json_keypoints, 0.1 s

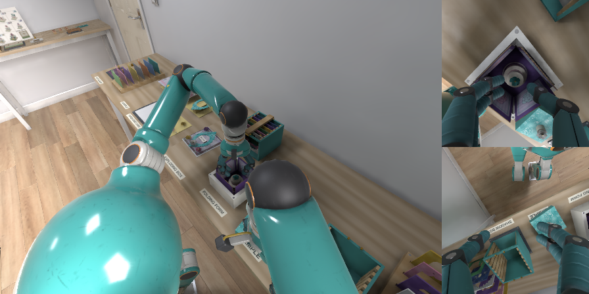R 345 -138 200, 0 0 -100, 0 100 0, 78, tips 0 -52 146, 12 43 147, -12 43 147. L 387 178 81, 0 0 -100, 93 -37 0, 37, tips 0 28 146, 12 -26 147, -12 -26 146. Base. Camera 258 -267 655, 13 70 -70, 96 -25 -7
{"right": {"points": [345.1, -138.1, 320.3, 345.1, -187.2, 200.3, 345.1, -89.0, 200.3], "thumb": [0.0, -51.9, 145.9], "index": [11.5, 43.4, 146.8], "middle": [-11.5, 43.4, 146.8]}, "left": {"points": [387.1, 178.8, 200.7, 413.9, 167.9, 80.9, 361.1, 189.0, 80.6], "thumb": [0.0, 27.9, 145.8], "index": [11.5, -25.9, 146.6], "middle": [-11.5, -26.4, 146.5]}, "base": [0.0, 0.0, 0.000]}

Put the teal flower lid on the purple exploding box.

{"right": {"points": [345.1, -138.2, 320.2, 345.1, -182.1, 200.2, 345.1, -94.2, 200.2], "thumb": [0.0, -43.9, 145.9], "index": [11.5, 39.4, 146.8], "middle": [-11.5, 39.4, 146.8]}, "left": {"points": [387.1, 178.6, 226.7, 414.0, 167.8, 106.8, 360.9, 189.1, 106.7], "thumb": [0.0, 28.0, 145.8], "index": [11.5, -26.2, 146.6], "middle": [-11.5, -26.5, 146.4]}, "base": [-0.1, 0.1, 0.000]}
